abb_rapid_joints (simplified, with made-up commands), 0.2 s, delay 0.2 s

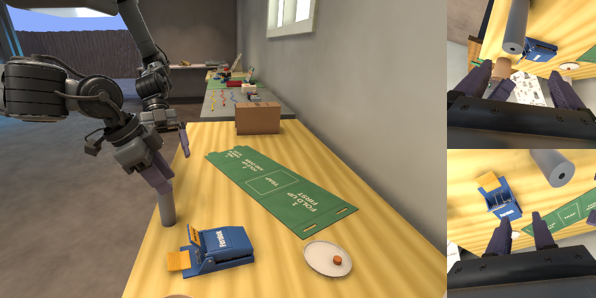R joints -39 -3 31 128 -61 -51 40, 248 -310 183, 42 13 -90, 0 99 14, 36. L joints 18 14 -82 102 -12 -49 29, 236 -193 186, 21 -63 -74, 95 31 0, 94. Torso joints 753. Base. Camera 345 -755 447, 6 91 -40, 100 -8 -3
T_ROB_R: MoveAbsJ [-39.2,-2.6,30.8,127.6,-61.2,-51.1,40.0], v10, fine, tool0;
T_ROB_R: g_MoveTo 35.9;
T_ROB_L: MoveAbsJ [17.7,13.7,-81.6,101.9,-12.5,-48.6,29.5], v10, fine, tool0;
T_ROB_L: g_MoveTo 94.0;
Set_torso [752.5];
Set_base [0.0,0.0,0.0];

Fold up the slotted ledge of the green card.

T_ROB_R: MoveAbsJ [-39.2,-2.6,30.8,127.5,-61.2,-51.1,40.1], v400, fine, tool0;
T_ROB_L: MoveAbsJ [17.7,13.8,-81.5,101.9,-12.7,-48.6,29.6], v400, fine, tool0;
Set_base [119.3,-5.3,2.7];
